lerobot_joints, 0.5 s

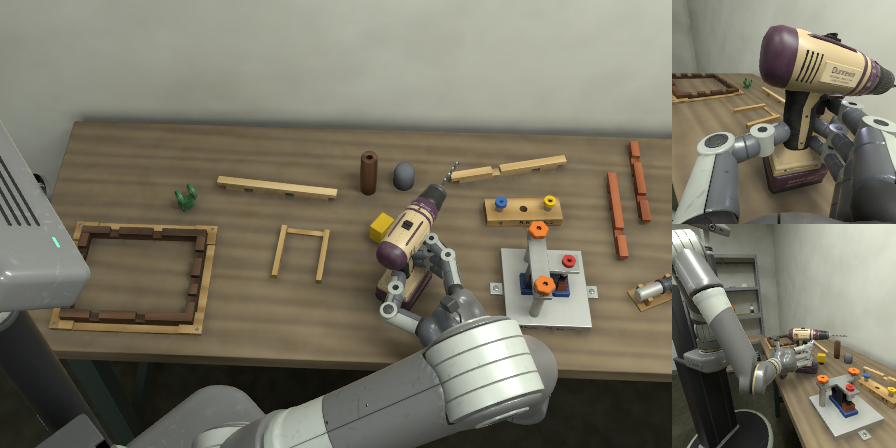R joints 40 42 21 123 36 96 -107, 482 127 106, 6 100 -6, 99 -5 15, 29, tips 0 -5 158, 30 64 182, 0 48 176, -30 47 178. Torso joints 688. Base. Camera -69 -349 1282, 38 43 -82, 74 -67 -1
{"j1.pos": 39.6, "j2.pos": 42.0, "j3.pos": 21.5, "j4.pos": 123.1, "j5.pos": 36.5, "j6.pos": 95.5, "j7.pos": -106.5, "grip.pos": 19, "thumb_x.pos": 0.0, "thumb_y.pos": -4.8, "thumb_z.pos": 158.3, "index_x.pos": 30.3, "index_y.pos": 64.1, "index_z.pos": 181.8, "middle_x.pos": 0.0, "middle_y.pos": 47.6, "middle_z.pos": 176.3, "ring_x.pos": -30.3, "ring_y.pos": 47.1, "ring_z.pos": 178.4, "t1.pos": 687.9, "forward.pos": 0.0, "left.pos": 0.0, "turn_left.pos": 0.0}

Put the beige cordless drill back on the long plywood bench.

{"j1.pos": 39.3, "j2.pos": 43.8, "j3.pos": 21.0, "j4.pos": 123.9, "j5.pos": 39.1, "j6.pos": 93.8, "j7.pos": -107.7, "grip.pos": 10, "thumb_x.pos": 0.0, "thumb_y.pos": 6.2, "thumb_z.pos": 150.4, "index_x.pos": 30.3, "index_y.pos": 73.0, "index_z.pos": 180.6, "middle_x.pos": 0.0, "middle_y.pos": 24.6, "middle_z.pos": 173.3, "ring_x.pos": -30.3, "ring_y.pos": 27.1, "ring_z.pos": 175.1, "t1.pos": 688.1, "forward.pos": 0.0, "left.pos": 0.0, "turn_left.pos": 0.0}
